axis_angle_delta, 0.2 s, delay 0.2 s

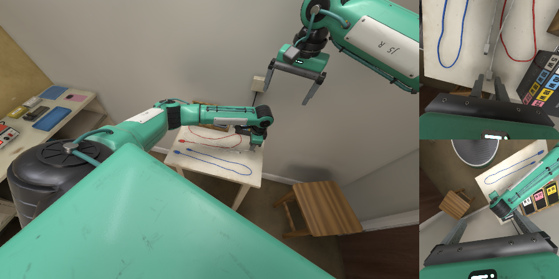R 574 66 1211, 0 0 -100, 0 100 0, 110. L 605 108 854, 0 0 -100, 90 43 0, 26. Camera 119 41 1509, 49 33 -80, 55 -84 0

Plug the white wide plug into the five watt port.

right position: 0.0 0.1 0.0; rotation: 0.37 -0.92 -0.12 0.1
left position: 0.1 -0.3 -0.5; rotation: 0.09 0.15 -0.98 0.4
